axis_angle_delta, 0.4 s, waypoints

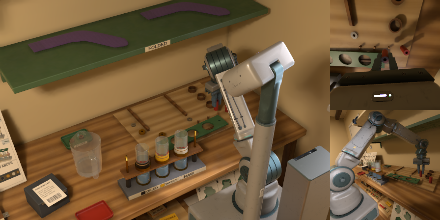R 572 -207 86, 0 0 -100, 13 -99 0, 19. Base. Camera -764 872 1328, 68 -41 -60, -53 -85 -1

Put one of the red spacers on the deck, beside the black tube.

position: -4.1 13.0 5.6; rotation: 0.02 0.00 1.00 7.4; gripper: 1.3
base: 0.0 0.0 0.0
